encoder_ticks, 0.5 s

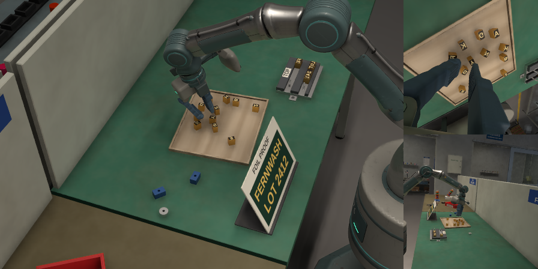R joints 15 40 78 -12 75 -132, 587 -208 73, -26 -14 -95, -81 -50 30, 21. Torso joints 39. Base. Camera 547 1064 1225, 3 -71 -70, -100 -2 -3
2224,2503,2930,1906,2905,541,21,39,0,0,2048

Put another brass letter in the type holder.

2199,2530,2924,1899,2869,505,21,39,0,0,2048
